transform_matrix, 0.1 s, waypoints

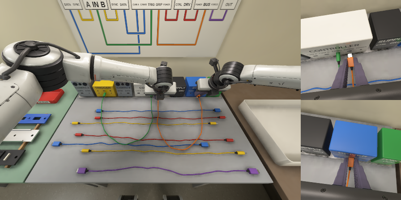R 597 -273 53, 49 0 -87, 0 -100 0, 17. L 575 -42 52, 50 -1 -87, 0 -100 1, 17. Base. Head 0 48. Camera 149 0 498, 67 0 -74, 0 -100 0
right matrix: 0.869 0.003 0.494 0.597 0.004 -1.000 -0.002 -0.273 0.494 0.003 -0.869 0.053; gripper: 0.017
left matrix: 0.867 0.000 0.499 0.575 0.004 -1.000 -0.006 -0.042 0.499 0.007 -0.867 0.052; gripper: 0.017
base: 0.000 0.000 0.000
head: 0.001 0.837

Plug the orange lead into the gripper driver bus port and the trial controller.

right matrix: 0.867 0.004 0.498 0.599 0.006 -1.000 -0.002 -0.272 0.498 0.005 -0.867 0.053; gripper: 0.000
left matrix: 0.867 0.000 0.499 0.584 0.004 -1.000 -0.007 -0.042 0.499 0.008 -0.867 0.051; gripper: 0.000
base: 0.001 0.000 0.000
head: 0.017 0.835
